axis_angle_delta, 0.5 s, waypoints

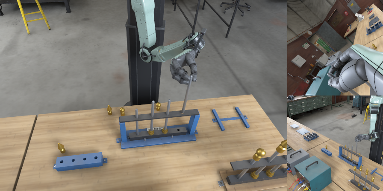R 543 252 382, 93 35 -11, 35 -94 -2, 7, tips 20 43 149, 31 68 151, 9 69 150, -13 51 67. Camera 1143 149 881, -69 -9 -72, -13 99 1

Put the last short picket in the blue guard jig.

position: -0.1 0.0 -10.3; rotation: 0.09 1.00 -0.02 0.6; gripper: 0.0; thumb: 0.2 1.1 -0.3; index: -0.1 -0.5 -0.2; middle: 0.0 -0.4 -0.2; ring: 0.0 -0.1 0.0
